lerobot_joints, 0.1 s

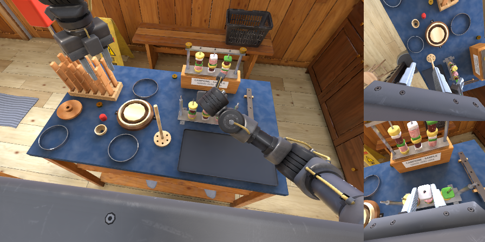R joints 38 12 -63 96 15 -84 -130, 615 -54 181, 71 -2 -71, -3 -100 0, 33. L joints 134 36 -127 118 -66 26 -142, 466 280 421, 0 0 -100, 78 -62 0, 44. Torso joints 875. Base. Head 7 58. Camera 118 8 756, 53 6 -85, 12 -99 0
{"right_j1.pos": 37.8, "right_j2.pos": 11.8, "right_j3.pos": -63.1, "right_j4.pos": 96.4, "right_j5.pos": 15.3, "right_j6.pos": -83.6, "right_j7.pos": -130.3, "right_grip.pos": 30, "left_j1.pos": 133.8, "left_j2.pos": 35.8, "left_j3.pos": -127.1, "left_j4.pos": 117.9, "left_j5.pos": -66.2, "left_j6.pos": 26.3, "left_j7.pos": -142.3, "left_grip.pos": 40, "t1.pos": 875.1, "forward.pos": 0.0, "left.pos": 0.0, "turn_left.pos": 0.0, "pan.pos": 7.0, "tilt.pos": 58.0}

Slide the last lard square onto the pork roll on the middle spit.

{"right_j1.pos": 37.6, "right_j2.pos": 11.8, "right_j3.pos": -63.3, "right_j4.pos": 95.9, "right_j5.pos": 15.4, "right_j6.pos": -83.1, "right_j7.pos": -130.1, "right_grip.pos": 25, "left_j1.pos": 133.8, "left_j2.pos": 35.8, "left_j3.pos": -127.1, "left_j4.pos": 117.9, "left_j5.pos": -66.2, "left_j6.pos": 26.3, "left_j7.pos": -142.2, "left_grip.pos": 40, "t1.pos": 875.0, "forward.pos": 0.0, "left.pos": 0.0, "turn_left.pos": 0.0, "pan.pos": 6.9, "tilt.pos": 58.0}
